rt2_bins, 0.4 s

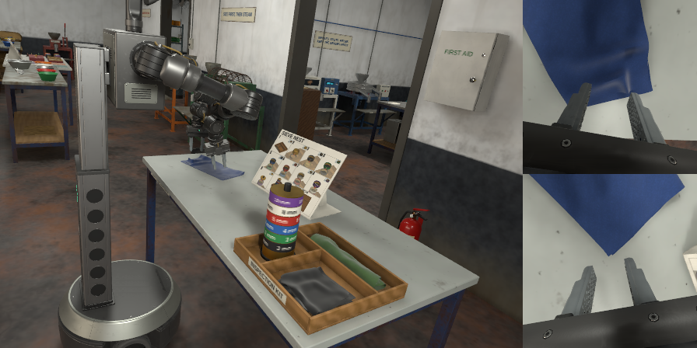R 433 -48 77, 25 8 -97, 96 -16 23, 37. L 411 230 76, -1 0 -100, -99 12 1, 47. Base. Camera -228 -1581 654, 47 81 -34, 88 -46 12

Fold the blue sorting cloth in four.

0 125 140 128 127 139 101 160 147 123 130 128 128 182 147 128 128 128
